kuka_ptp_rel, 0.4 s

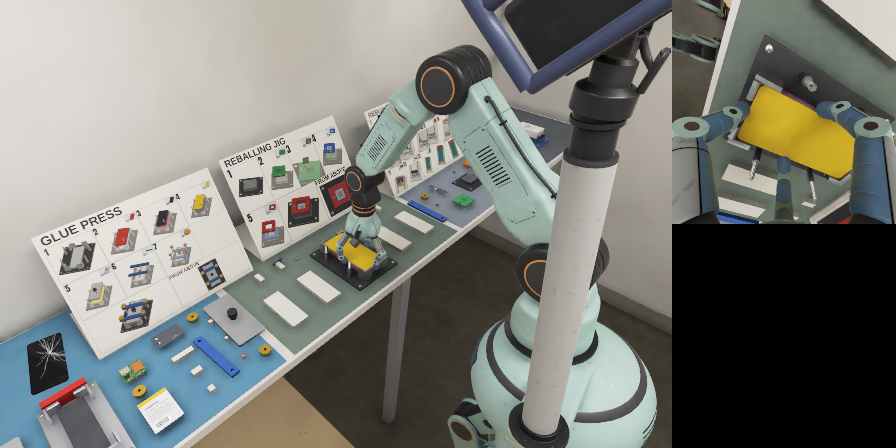R joints 7 32 111 2 30 -1, 444 -55 38, 0 0 -100, 99 -14 0, 83, tips 0 -50 146, 43 24 146, -43 25 146. Torso joints 280. Base. Camera -95 710 839, 51 -62 -59, -78 -63 -1

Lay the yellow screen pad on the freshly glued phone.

GRIP(100.3)
SET_thumb({thumb_x 0.0, thumb_y -16.8, thumb_z 0.7})
SET_index({index_x 24.0, index_y 10.4, index_z 2.1})
SET_middle({middle_x -22.8, middle_y 9.7, middle_z 1.9})
